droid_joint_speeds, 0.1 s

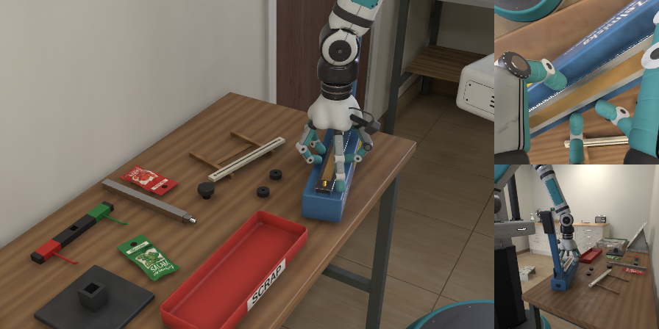R joints -45 36 122 0 22 12, 360 305 67, 0 0 -100, 83 56 0, 47, tips 0 -31 133, 112 -36 130, 19 25 133, -19 25 133, -112 -36 130. Torso joints 730. Base. Camera -346 1079 731, 66 -52 -54, -63 -78 -3

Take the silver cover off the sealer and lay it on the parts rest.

[-0.01, 0.06, -0.03, 0.00, -0.03, 0.01, 0.80, 0.000, 0.036, 0.000, 0.000, 0.000, 0.000, 0.000, 0.000, 0.000, 0.000, 0.000, 0.000, 0.000, 0.000, 0.000, 0.000, 0.000, 0.000, 0.00]
